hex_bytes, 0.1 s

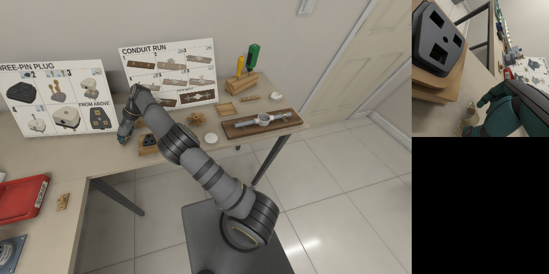R -346 554 413, -38 91 15, -39 0 -92, 23, tips 13 15 104, 13 64 105, 5 36 62. Base. Head -16 53. Camera 577, 0 80 60, 100 0 0

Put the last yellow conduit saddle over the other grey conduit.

80380380B800800800B72800800800800800800800800800800800800800800
